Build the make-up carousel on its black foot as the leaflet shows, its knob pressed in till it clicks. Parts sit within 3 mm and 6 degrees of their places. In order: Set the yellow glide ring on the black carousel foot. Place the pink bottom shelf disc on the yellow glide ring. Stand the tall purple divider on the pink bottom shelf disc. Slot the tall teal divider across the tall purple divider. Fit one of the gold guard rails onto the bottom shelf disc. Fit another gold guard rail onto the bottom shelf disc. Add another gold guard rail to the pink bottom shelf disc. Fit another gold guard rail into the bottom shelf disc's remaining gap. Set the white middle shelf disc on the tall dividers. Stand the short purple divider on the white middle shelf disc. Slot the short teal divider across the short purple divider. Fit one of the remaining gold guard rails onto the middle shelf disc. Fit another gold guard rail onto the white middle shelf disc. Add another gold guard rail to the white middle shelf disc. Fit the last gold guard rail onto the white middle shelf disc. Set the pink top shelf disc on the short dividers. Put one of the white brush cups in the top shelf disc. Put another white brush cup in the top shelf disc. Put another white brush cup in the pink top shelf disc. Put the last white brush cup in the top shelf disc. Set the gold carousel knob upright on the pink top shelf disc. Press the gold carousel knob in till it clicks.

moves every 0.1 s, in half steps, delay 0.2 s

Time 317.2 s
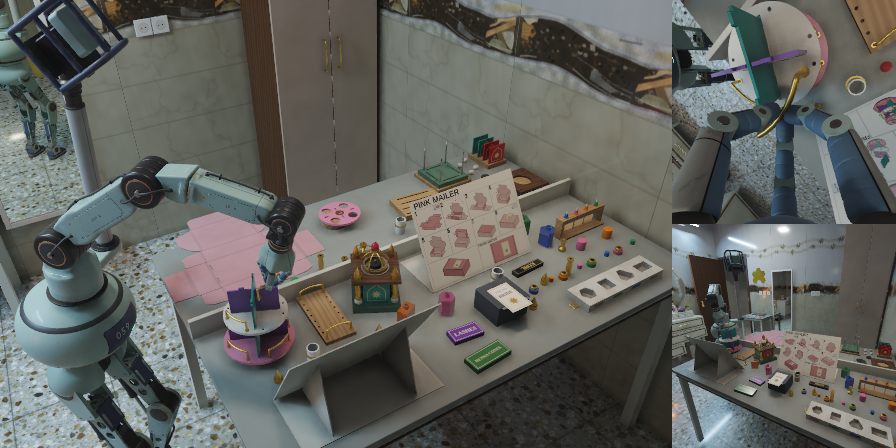C533 R449746551475595521572533438003t500487647i506505646m493505645e382673560

R503572499502498501500
R500566500
R497560501
R500542500
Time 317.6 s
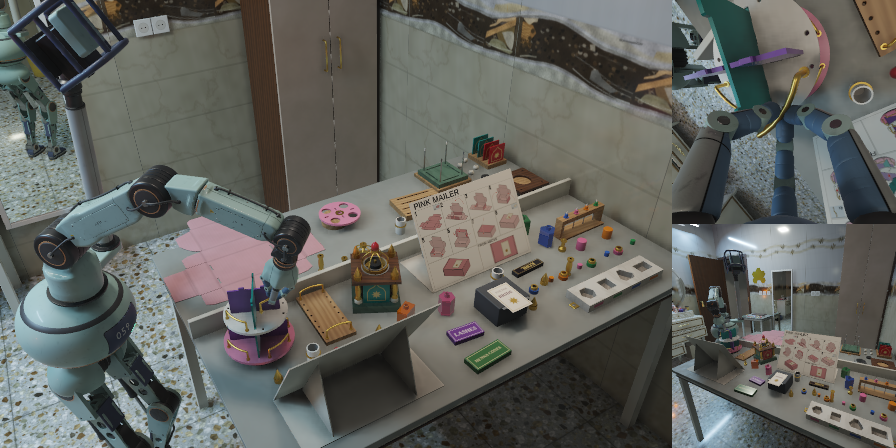C533 R450760551472593523572536441003t500487647i506505646m493505645e386680558

R500528500
R500514500
hold
hold
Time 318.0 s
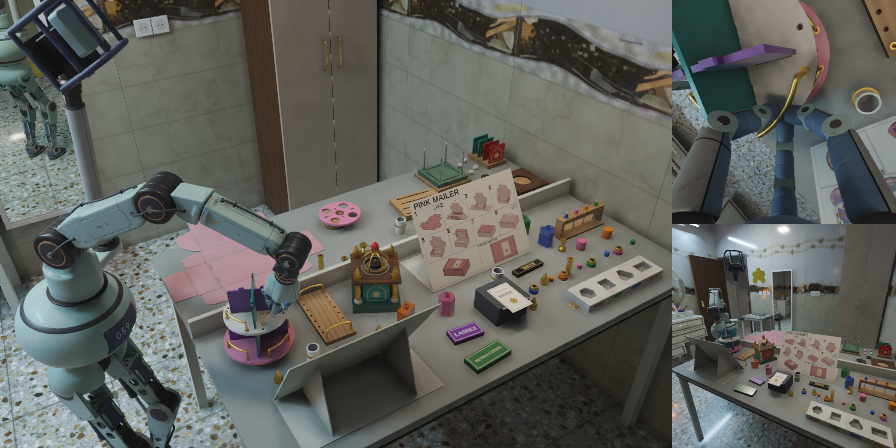C533 R450770551472593523572536441003t500487647i506505646m493505645e388683558

R500504500
R500506500501500503500
hold
hold
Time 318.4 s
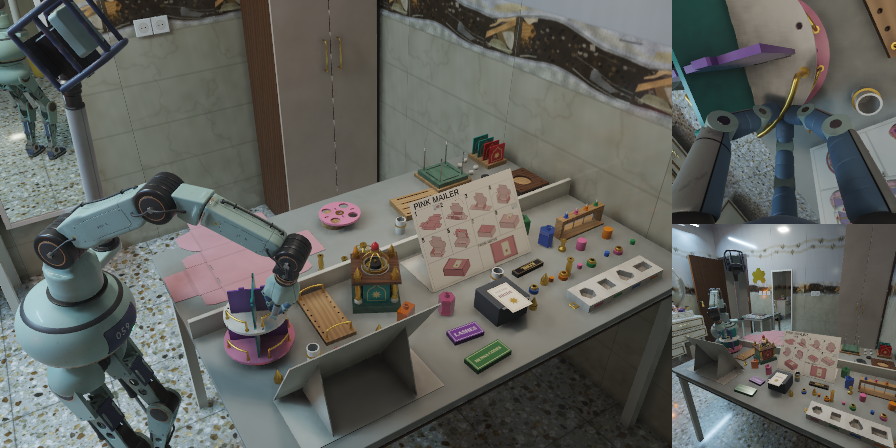C533 R449771551472593523572536441003t500487647i506505646m493505645e388684558

R500500500
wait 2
R500502500
R500506500
R500508500
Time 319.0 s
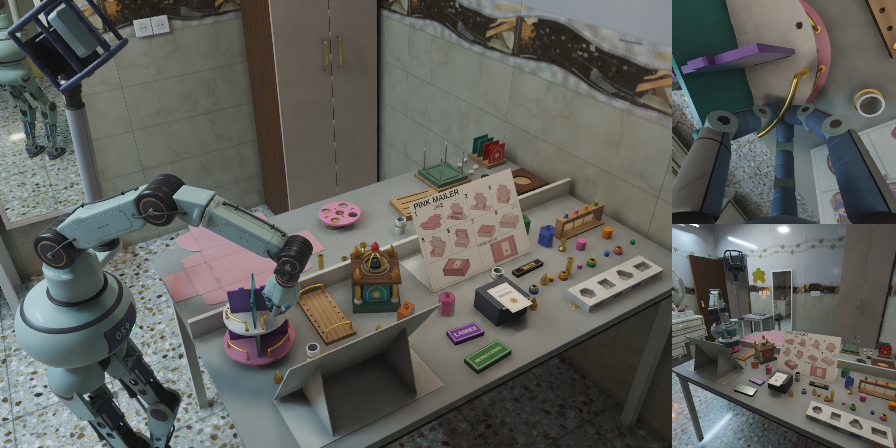C533 R450772551471593523572537441003t500487647i506505646m493505645e389685558

R500506500
R500506500
R500506500
R500508500
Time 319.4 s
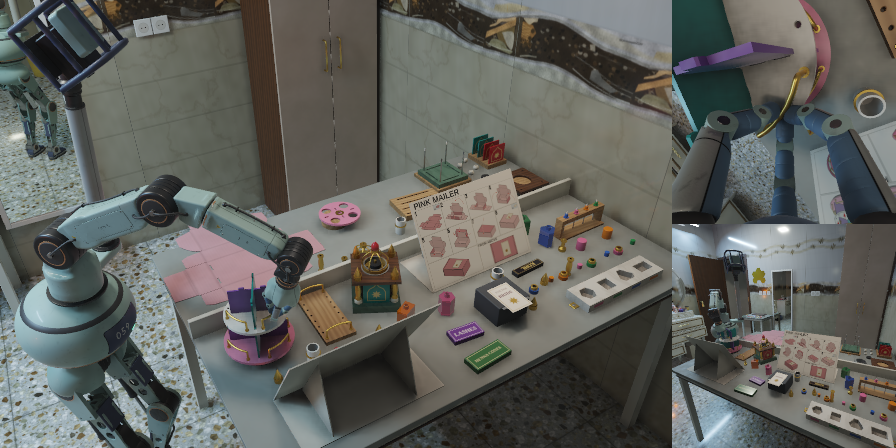C533 R450773551471593523572537441003t500487647i506505646m493505645e389685558

R500506500
R500504500
hold
R500500500
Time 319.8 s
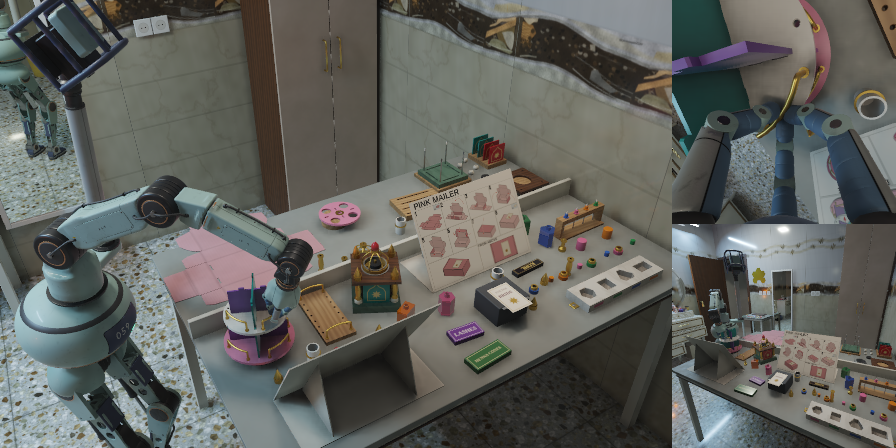C533 R450775551471593523572537441003t500487647i506505646m494505645e389686557

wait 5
Rt500508496i492494495m507495496
Rt500503498i497498498m503498498
Rt500499500i501500500m499500500
Rt500497500i502501500m498501500
Rt500496500i504502500m496502500
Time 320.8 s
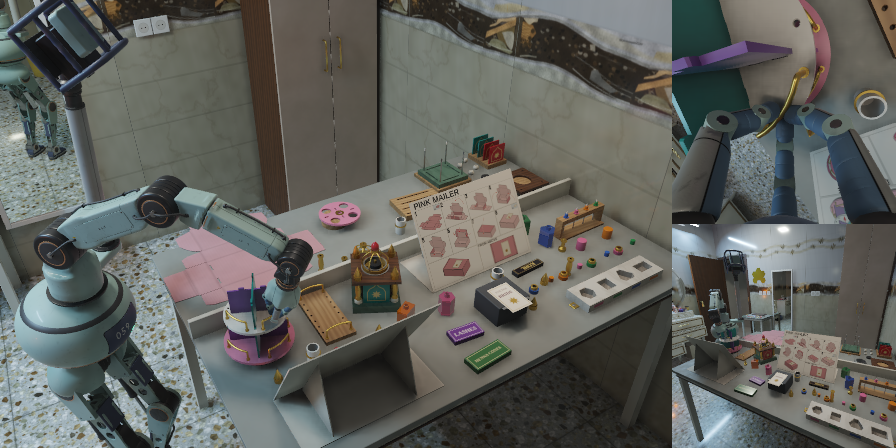C533 R450775551471593523572537441004t500486647i506505646m493505646e389686557

Rt500496499i507503500m494503500
Rt500498500
Rt500501500m496502501
Rt500501500
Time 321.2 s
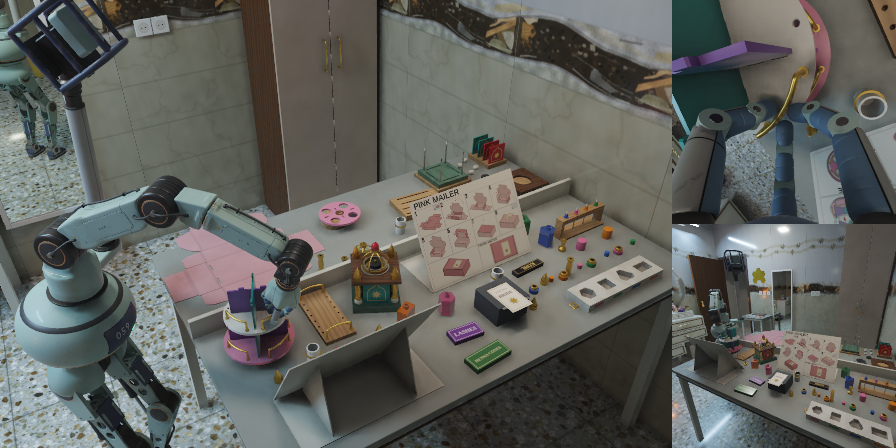C533 R450775551471593523572537441014t500482647i511507646m489507645e389686557

hold
R503502499i501500500
Rm499500500
R501500498
hold
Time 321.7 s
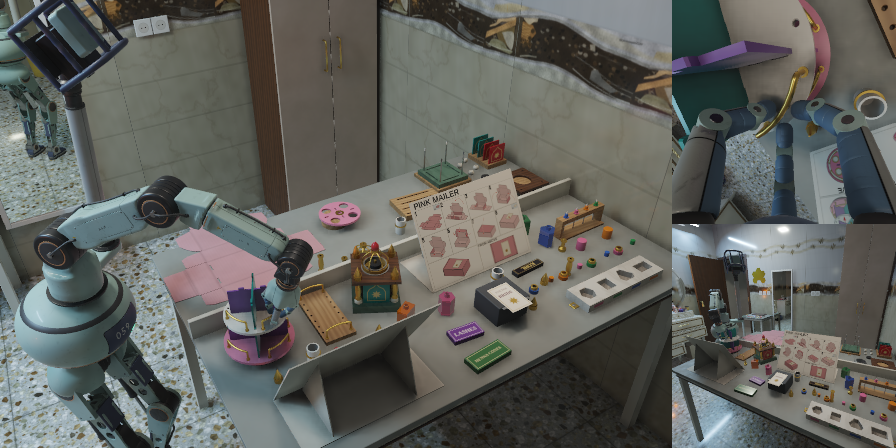C533 R450775551471593523572537441017t500483647i514508646m486509646e389686557

hold
R500474500
R502446501
R500418500501498498500
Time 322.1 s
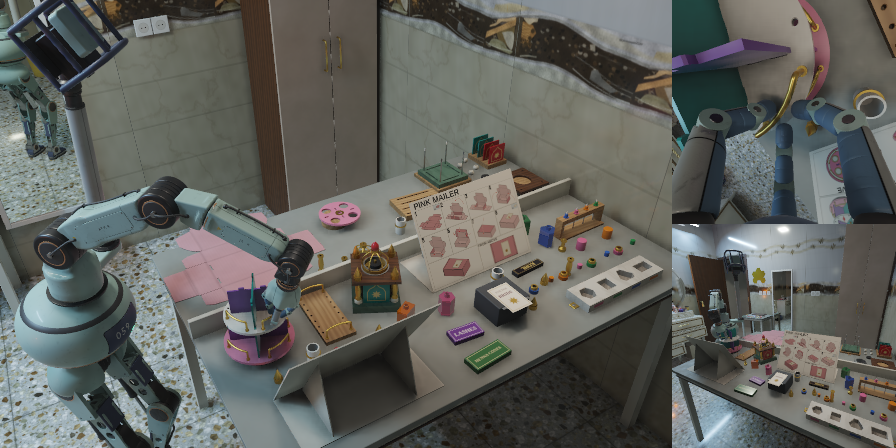C533 R450775550471593523572537441018t500483647i514508646m485509646e389686557

R500398500502492497500
R500388500505474491500
R497394501509454484500
R494420503509442480500
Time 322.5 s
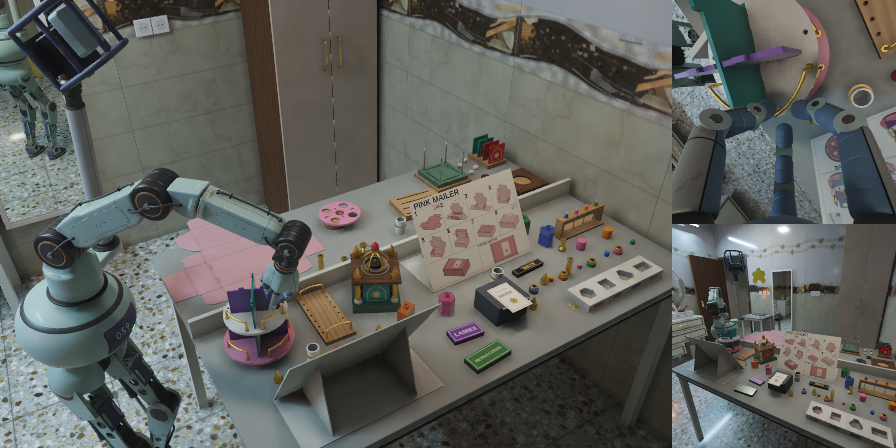C533 R450758550472593523574536443018t500483647i514508646m485509646e386680558

R489448508510436478500
R483476509509432480500
R481494510507432479500
R480504512507432479500
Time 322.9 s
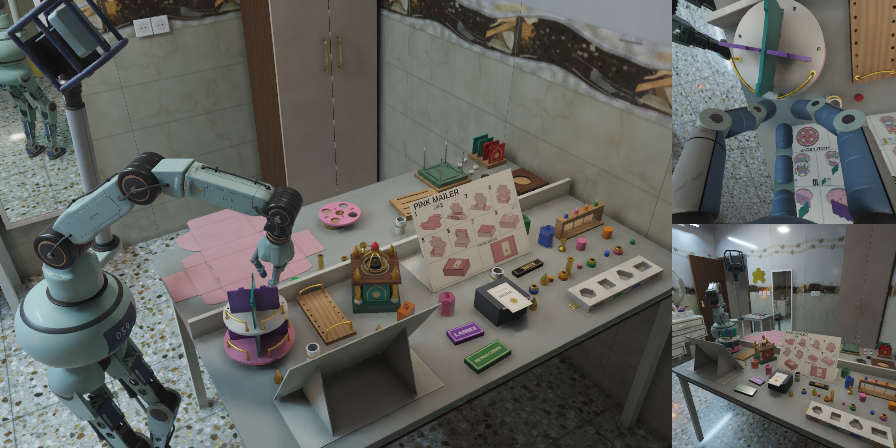C533 R449740551477596519594526480018t500483647i514508646m485509646e380670561

R480506512505432482500
R480510512503430483500
R480512512503430483500
R477512512503430483500
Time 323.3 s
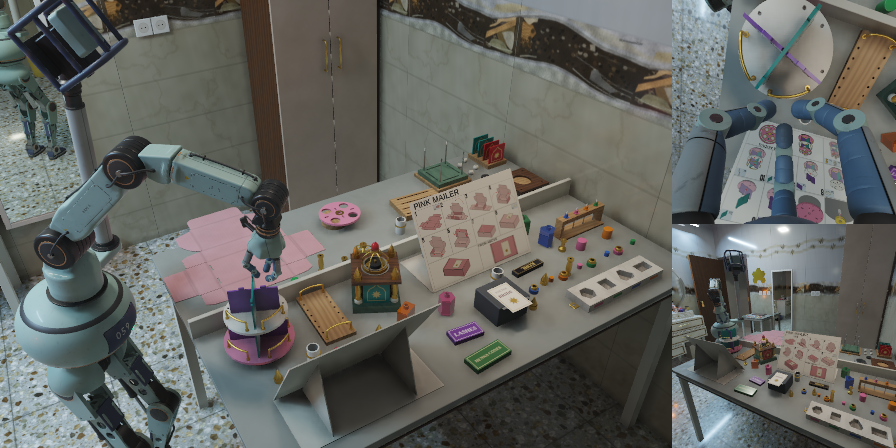C533 R444740553484598513594511532018t500483647i514508646m485509646e372661564

R478510511502430485500
R480510512499432486500
R482512513498434487500
R482510511499440490500
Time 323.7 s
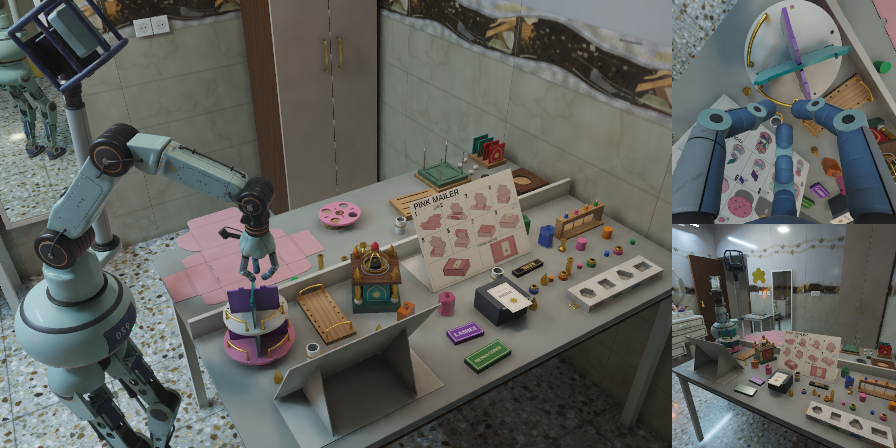C533 R440743555491599508565500576018t500483647i514508646m485509646e365654567

R484510507498448492500
R487508507497454494500
R487506507497460494500
R490506506497470496500
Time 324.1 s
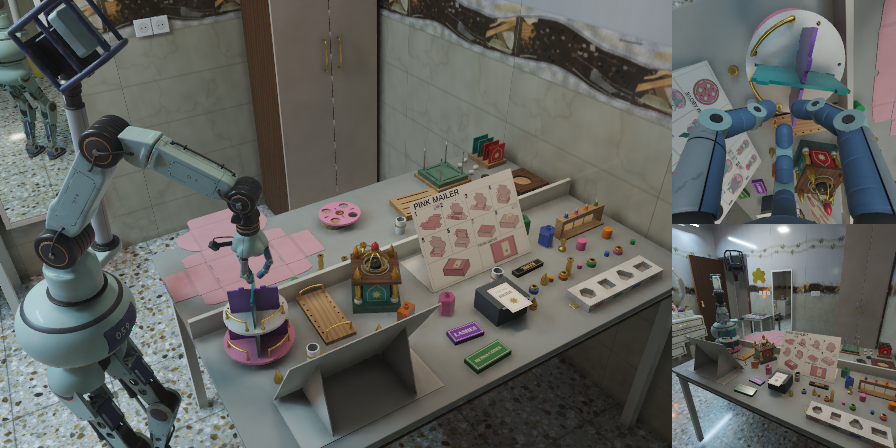C533 R436745558497600503524498597018t500483647i514508646m485509646e359650570

R494504503497478496500
R497502501499488497500
hold
R500500500
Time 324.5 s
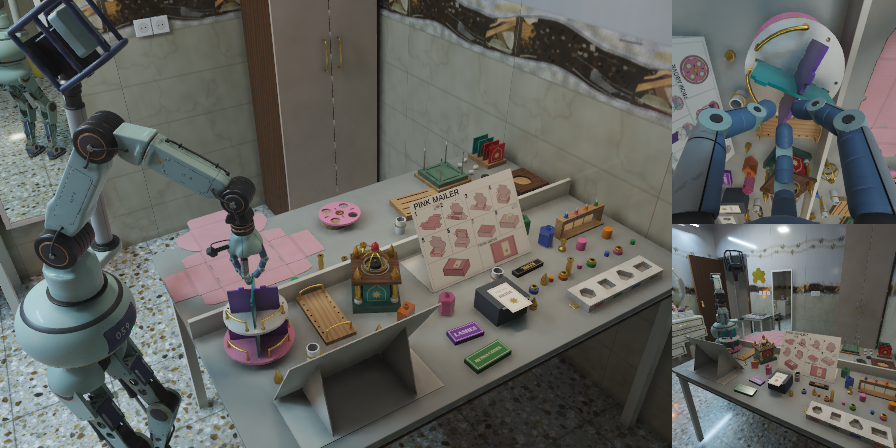C533 R434746559500600500499500600018t500483647i514508646m485509646e356647571

hold
hold
B502497503
B504492509
B507486516
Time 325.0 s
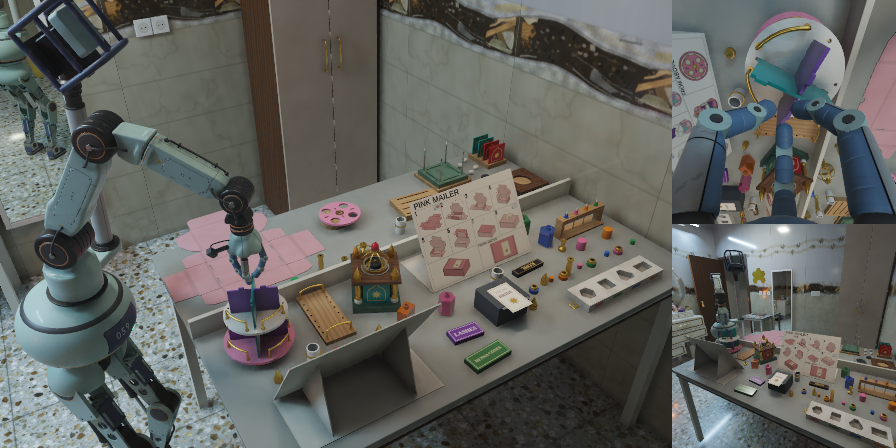C533 R434746559500600500498500600018t500483647i514508646m485509646e356647571

B511481522
B514477527
B515473531
B517469535
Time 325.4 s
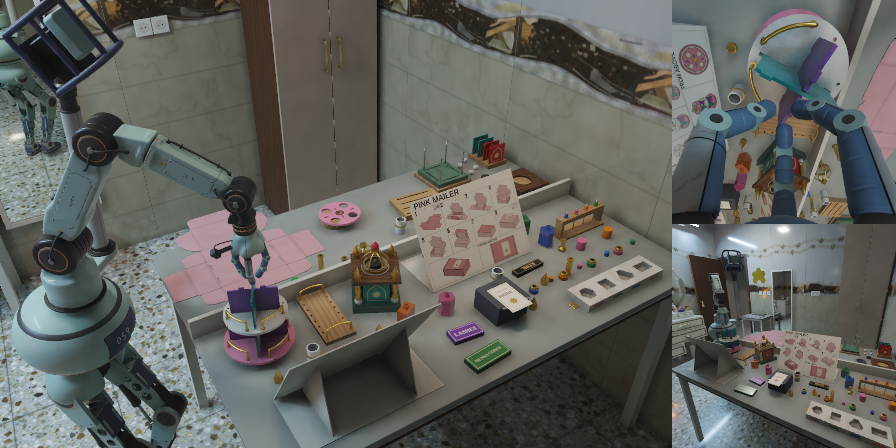C533 R437746558500600500492500600018t500483647i514508646m485509646e358647567

B519468538
B520466541
B520465541
B520466540
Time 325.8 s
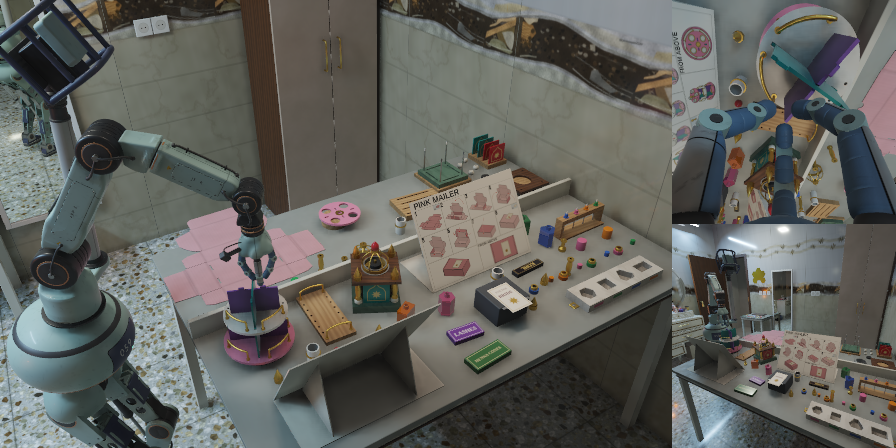C533 R442746557500600500481500598018t500483647i514508646m485509646e362647557

B520466539
B518469536
B516472533
B514476529
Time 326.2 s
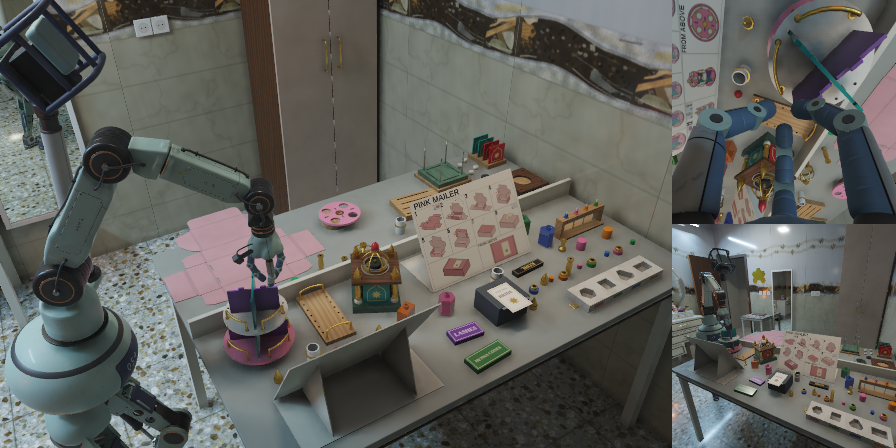C533 R448746556500600500469500595018t500483647i514508646m485509646e369647547

B512480524
B509485518
B505490511
B502495505
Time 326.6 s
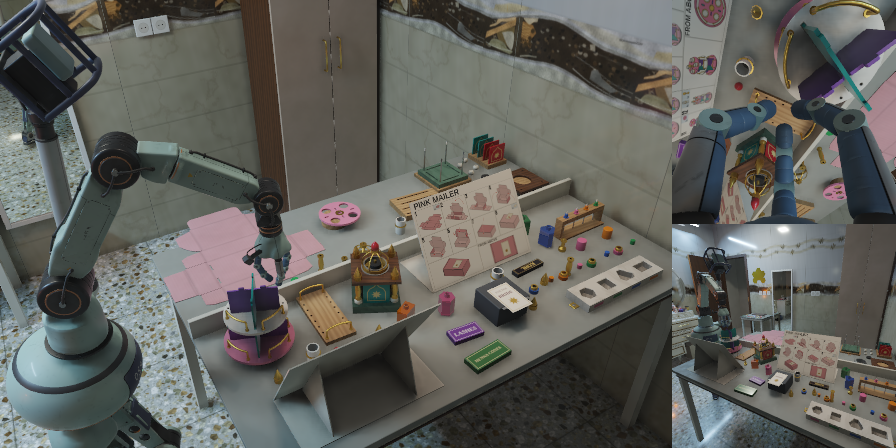C533 R453746556500600501462500592018t500483647i514508646m485509646e375647540

hold
hold
hold
hold
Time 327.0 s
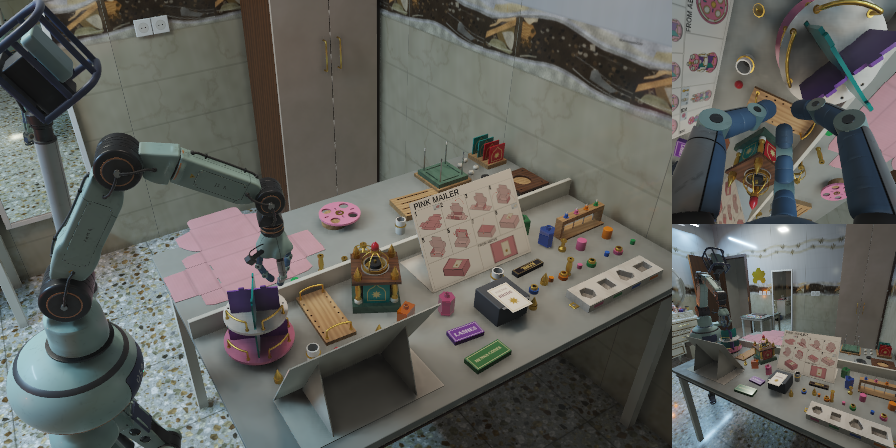C533 R453746556500600501460500592018t500483647i514508646m485509646e377647538

hold
hold
hold
R523504508
R548508517500498500500
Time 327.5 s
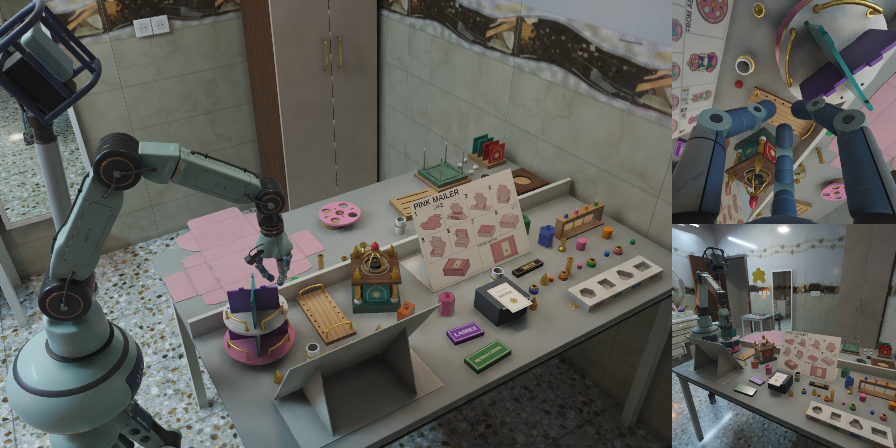C533 R453746556500600501460500592018t500483647i514508646m485509646e377647538

R571514528
R588522535500498500500
R594540536500498500500
R592558536
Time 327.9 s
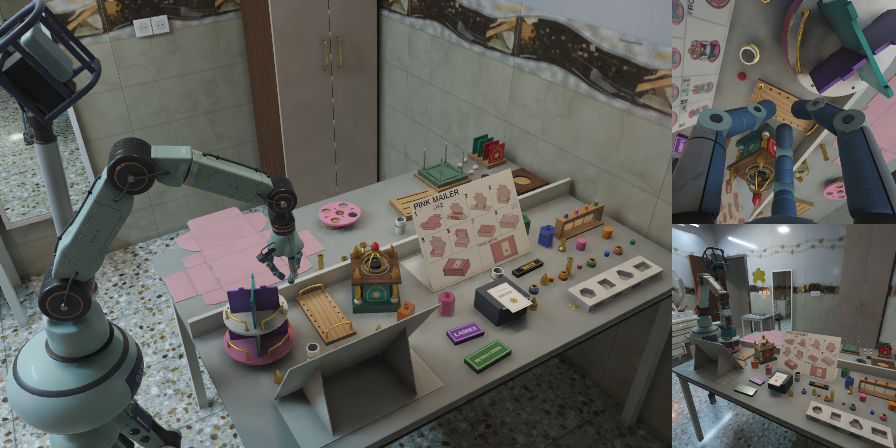C533 R462748560500600500459500591018t500483647i514508646m485509646e384653540

R583570532499496497500
R569578527
R552582522
R533580514
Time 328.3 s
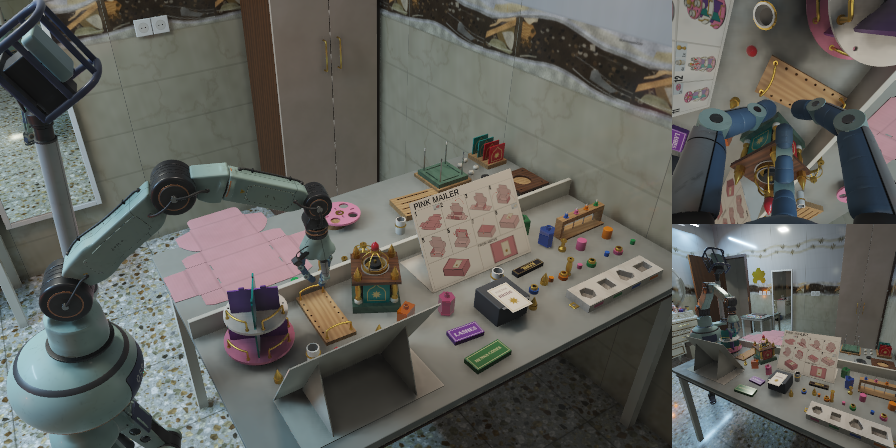C533 R482759568499600500458500591018t500483647i514508646m485509646e402672546

R518570505
R506560501501498498500
R500548500
R500538500
